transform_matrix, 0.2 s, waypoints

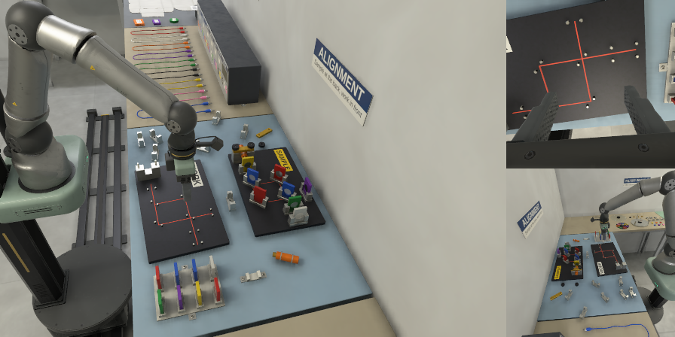R 450 -264 168, -1 0 -100, -2 -100 0, 70. Base. Camera 400 -961 869, 24 70 -67, 96 -27 7
matrix: 1.000 -0.022 -0.006 0.450 -0.022 -1.000 0.003 -0.264 -0.006 -0.003 -1.000 0.168; gripper: 0.070
base: 0.000 0.000 0.000

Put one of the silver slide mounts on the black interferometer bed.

matrix: 1.000 -0.020 -0.001 0.497 -0.020 -1.000 0.002 -0.246 -0.001 -0.002 -1.000 0.150
